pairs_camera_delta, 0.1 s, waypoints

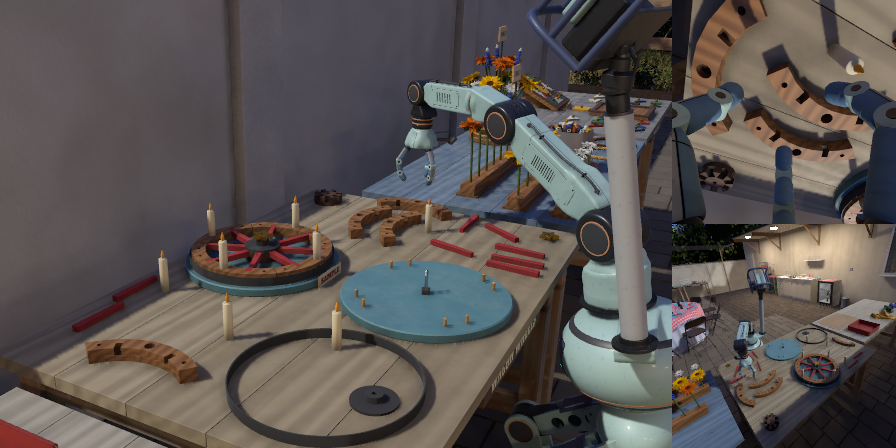R 249 -141 2175, -1 94 34, -56 27 -78, 77, tips 0 -47 146, 40 23 147, -40 23 147. Base. Camera 753, 1 -94 -34

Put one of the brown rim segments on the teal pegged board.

position x=+0 y=+0 z=-2 rotation rx=+0.2 ry=-0.5 rz=-0.1 grip=-1 thumb thumb_x=+0 thumb_y=+0 thumb_z=+0 index index_x=+0 index_y=+0 index_z=+0 middle middle_x=+0 middle_y=+0 middle_z=+0 | base forward=+21 left=-28 turn_left=-1.7
